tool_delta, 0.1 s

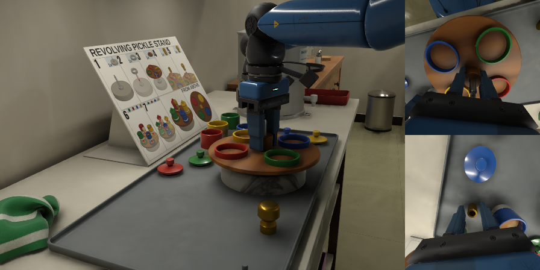R 131 295 965, 0 100 0, 9 0 -100, 35. L 114 240 704, 0 100 0, -74 0 -67, 33. Base. Camera 324, -1 30 95, 100 3 0

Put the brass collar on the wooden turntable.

R500500500500500500475 L500499500500500500514 B500500500
